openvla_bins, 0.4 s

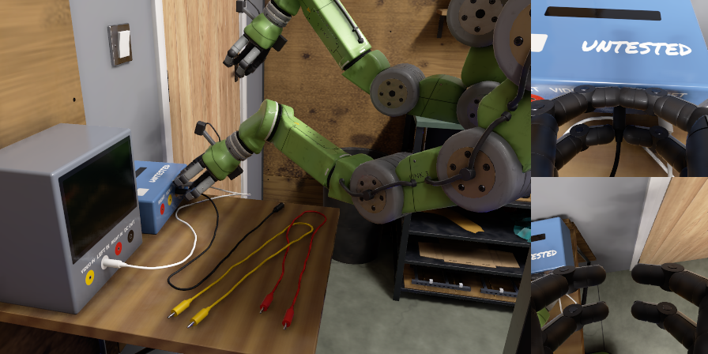R -69 -250 1111, -58 65 48, 34 -35 87, 19, tips 18 -18 130, 18 18 131, -18 18 131, -18 -18 131. L -182 22 1024, -78 52 33, 14 -38 92, 0, tips 18 5 131, 18 -5 131, -18 -11 130, -18 12 130. Base. Camera 1324, 1 -92 -38

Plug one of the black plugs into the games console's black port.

128 128 128 128 128 128 38 128 128 128 128 128 128 128 128 128 128 128 128 128 128 128 128 128 128 0 128 128 128 128 128 128 128 128 128 128 128 128 128 128 128
